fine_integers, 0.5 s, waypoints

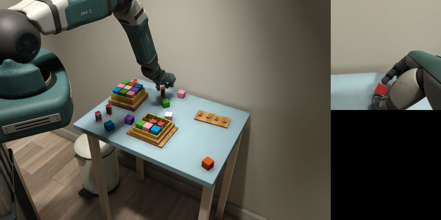R 603 389 49, -1 47 -88, 100 1 0, 18, tips 15 24 124, 16 70 126, 7 44 74. Base. Camera 103 -634 743, 36 72 -59, 90 -44 2
60299,38869,4858,-19346,-19612,-4748,1775,1489,2413,12414,1571,6996,12593,653,4381,7384,0,0,0

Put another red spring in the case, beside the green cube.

60326,38798,4656,-19351,-19603,-4775,1052,1489,2813,12414,1471,6296,12493,651,4387,7402,0,0,-2
